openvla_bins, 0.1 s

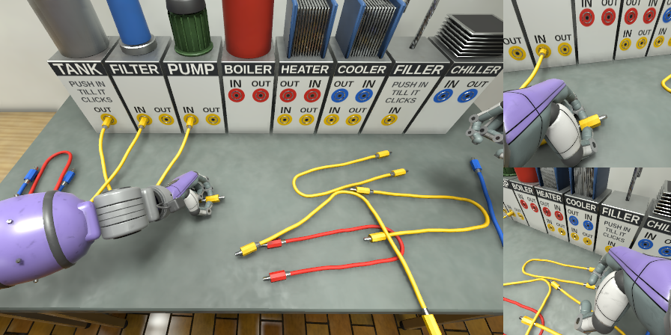R 403 -27 415, -42 74 53, -17 -63 76, 16, tips 17 25 106, 17 69 108, 7 44 74, -10 41 66. L -94 82 569, 53 51 68, 5 78 -62, 3, tips 18 -34 106, 18 -59 109, 6 -44 64, -10 -42 57. Base. Head 0 52. Camera 502, 0 -62 -79

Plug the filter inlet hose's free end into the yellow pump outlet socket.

128 128 128 128 128 128 43 128 128 128 128 128 128 128 128 128 128 128 128 128 120 124 130 122 123 0 127 131 130 127 125 131 128 127 127 128 128 128 128 128 128 128 128
